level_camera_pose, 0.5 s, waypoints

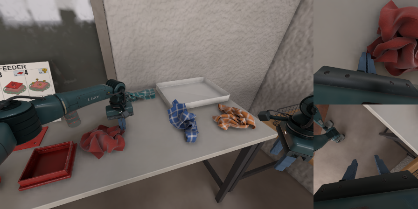R 382 386 262, 1 100 1, 42 -1 91, 51. L -162 458 482, 0 100 0, -95 0 -32, 2. Base. Head 0 34. Camera 1312, 0 56 83, 100 0 0
R595596315501600501542499591051 L459615370500600500405500468002 B500500500 E500500

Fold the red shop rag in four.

R595596315500600501542499591051 L459608369500600499407500464002
